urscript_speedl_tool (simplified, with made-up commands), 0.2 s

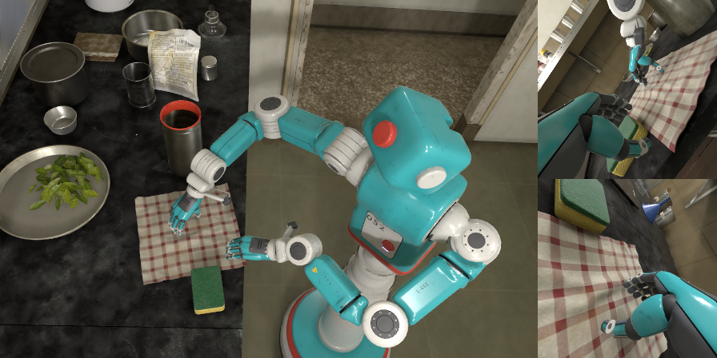R -123 975 578, -1 100 -1, -66 -2 -75, 46, tips 9 3 82, 14 59 83, 2 58 83, -8 59 81, -18 59 72. L 4 937 491, -38 92 12, 90 40 -17, 40, tips 10 -6 82, 14 -56 83, 3 -56 83, -9 -56 80, -18 -58 72. Camera 1004, 5 80 59, 100 -7 0

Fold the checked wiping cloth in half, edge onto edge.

right: speedl(in_tool([0.002, 0.003, 0.064, 0.01, 0.01, -0.06]), a=5)
right: rq_move(71)
right: set_thumb([0.000, 0.000, 0.000])
right: set_index([0.000, 0.000, 0.000])
right: set_middle([0.000, 0.000, 0.000])
right: set_ring([0.000, 0.000, 0.000])
right: set_little([0.000, 0.000, 0.000])
left: speedl(in_tool([0.000, 0.000, 0.000, 0.00, 0.00, 0.00]), a=5)
left: rq_move(94)
left: set_thumb([0.000, 0.000, 0.000])
left: set_index([0.000, 0.000, 0.000])
left: set_middle([0.000, 0.000, 0.000])
left: set_ring([0.000, 0.000, 0.000])
left: set_little([0.000, 0.000, 0.000])
